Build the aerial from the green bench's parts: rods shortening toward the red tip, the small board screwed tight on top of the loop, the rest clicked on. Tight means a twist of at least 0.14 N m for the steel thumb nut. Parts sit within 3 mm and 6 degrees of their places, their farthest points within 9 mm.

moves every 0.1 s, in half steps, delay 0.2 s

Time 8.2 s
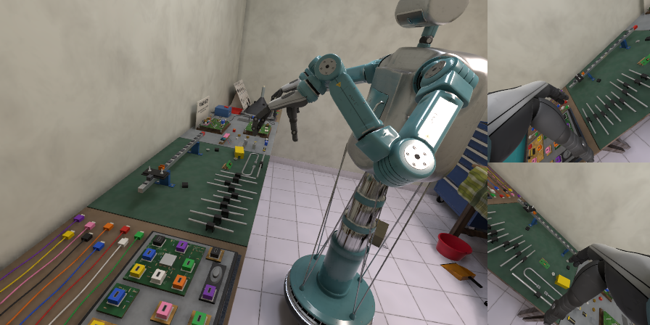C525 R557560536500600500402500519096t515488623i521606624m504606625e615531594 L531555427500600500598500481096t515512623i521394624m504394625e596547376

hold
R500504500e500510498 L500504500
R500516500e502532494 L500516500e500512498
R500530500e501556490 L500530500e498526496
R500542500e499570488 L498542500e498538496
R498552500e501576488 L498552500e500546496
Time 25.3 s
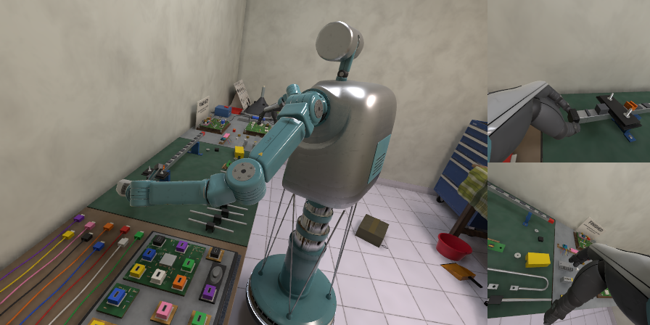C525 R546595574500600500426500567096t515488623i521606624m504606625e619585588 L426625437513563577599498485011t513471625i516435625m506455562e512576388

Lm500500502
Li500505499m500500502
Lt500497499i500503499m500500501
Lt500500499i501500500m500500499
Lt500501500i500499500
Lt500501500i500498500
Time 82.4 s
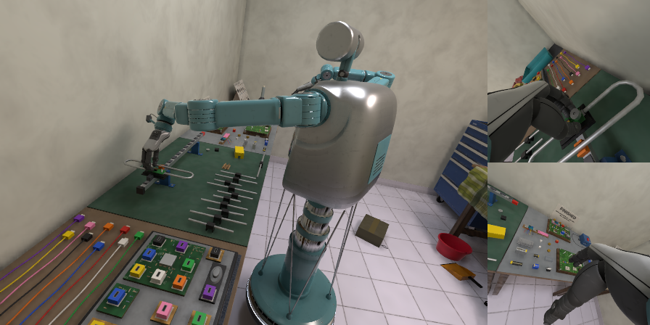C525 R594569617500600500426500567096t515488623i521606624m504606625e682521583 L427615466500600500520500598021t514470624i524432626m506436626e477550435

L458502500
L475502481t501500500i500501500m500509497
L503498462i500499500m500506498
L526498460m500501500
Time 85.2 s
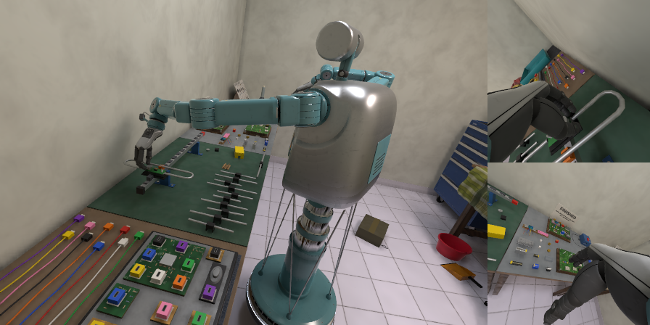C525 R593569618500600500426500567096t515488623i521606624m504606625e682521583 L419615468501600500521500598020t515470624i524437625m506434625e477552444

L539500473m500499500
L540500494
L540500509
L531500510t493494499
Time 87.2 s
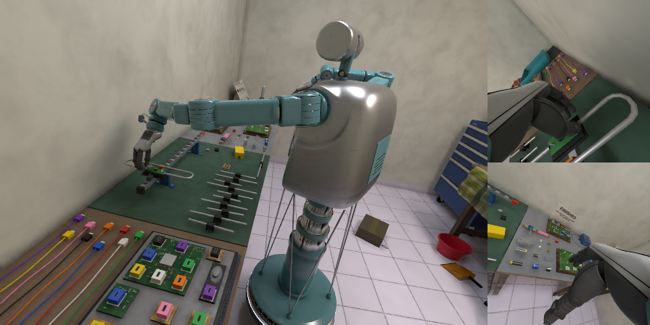C525 R594569617500600500426500567096t515488623i521606624m504606625e682521583 L422615462500600500521500598021t519472625i524436625m507437625e477551436

L536500516t490498499m500499500
L518500529t488496499
L489500540t493495498
L468502535t499499500
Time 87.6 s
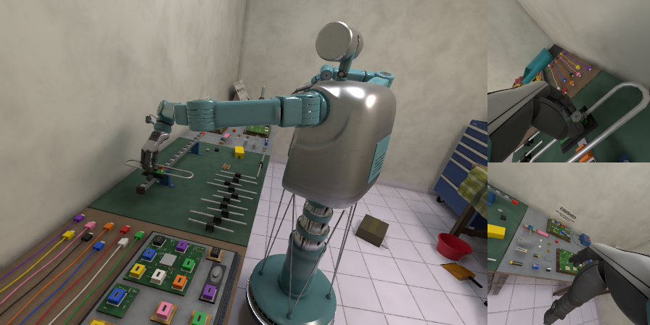C525 R594569617500600500426500567096t515488623i521606624m504606625e682521583 L428615465500600500521500598022t515472624i524435626m507436625e477550434

L461500525t501500500i500505499
L457498508i499507499
L458502492i500503499m501509498
L485502471i500501500m500509498
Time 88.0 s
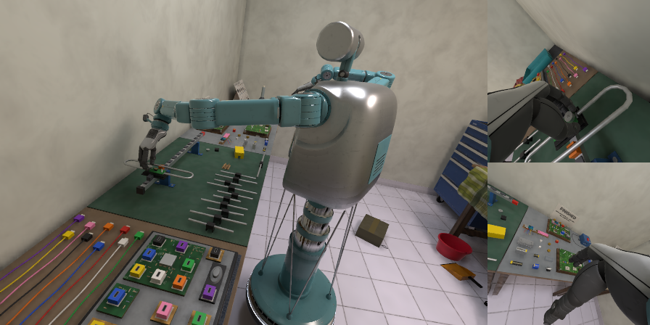C525 R594569617500600500426500567096t515488623i521606624m504606625e682521583 L423615468501600499520500598024t514470624i524435626m506428627e477551442

L515498458i500499500m500502499
L534498464m500499500
L542500483
L541502503e502494474
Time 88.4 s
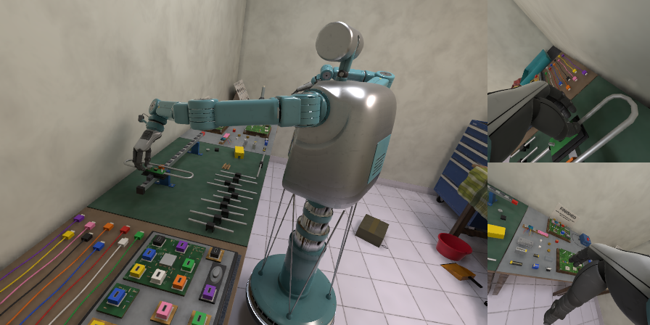C525 R594569617500600500426500567096t515488623i521606624m504606625e683521583 L422615462500600500521500598021t519472625i524436625m507437625e477551436

L538502515t493498500
L515500529t492495499
L487500541t494495499
L468502535t497499500
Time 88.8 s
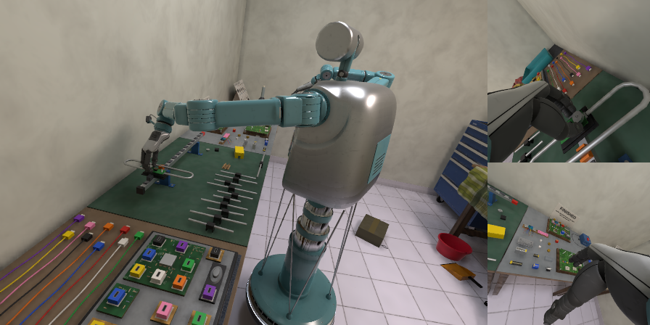C525 R594569617500600500426500567096t515488623i521606624m504606625e682521583 L428615465500600500521500598021t517472625i524435625m507436625e477550434

L463500523t499500500
L457498508t501501500i499506499
L458502493m501509498
L486502473i500501500m500509498
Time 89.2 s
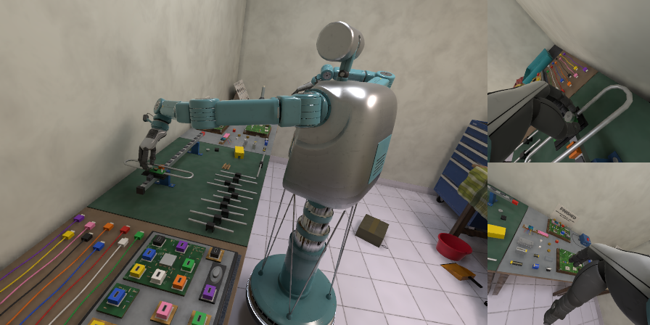C525 R594569617500600500426500567096t515488623i521606624m504606625e682521583 L422615468501600500520500598023t514470624i524436625m507429627e477551443

L515498458i500499500m500502499
L534498464m500499500
L541500481
L541502503
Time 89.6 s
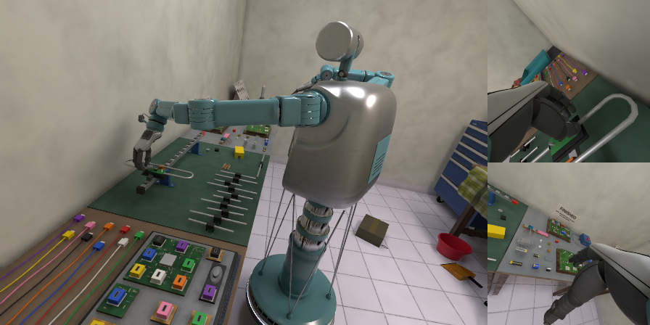C525 R594569617500600500426500567096t515488623i521606624m504606625e683521583 L422615462500600500521500598021t519473625i523436625m507437625e477551436

L538502513t493497500e501496492
L524500510t492494499
Lt494495499
Lt497499499
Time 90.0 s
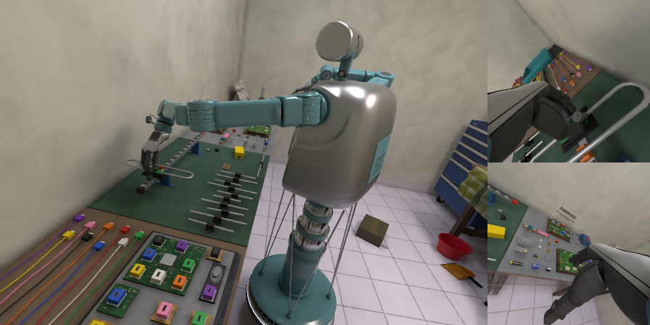C525 R594569618500600500426500567096t515488623i521606624m504606625e682521583 L429615463500600500521500598021t517471625i523436625m507436625e477550433

Lt499500500
Lt501501500
Lt501507500i500494500m500494500
L500502500m500493500
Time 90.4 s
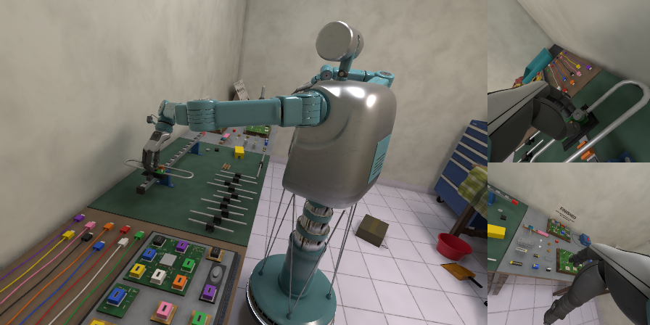C525 R594569618500600500426500567096t515488623i521606624m504606625e682521583 L429615464500600500521500598019t514470624i523436625m507436625e477550433

hold
hold
L498500501500494500500
L494500502500482500500
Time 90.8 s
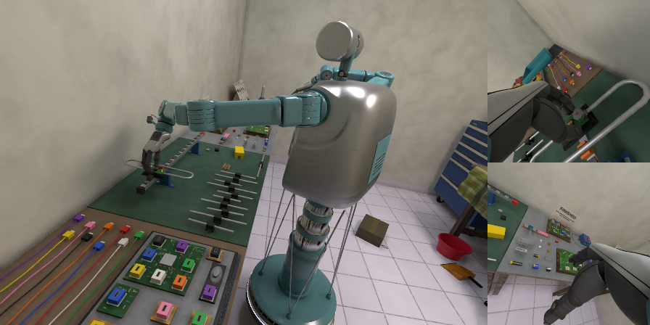C525 R594569618500600500426500567096t515488623i521606624m504606625e682521583 L429616464500600500521500598032t515476624i523430625m507429625e477550433

L489500505500470500500
L486500505500464500500
L487502506500466500500
L489502505500468500500
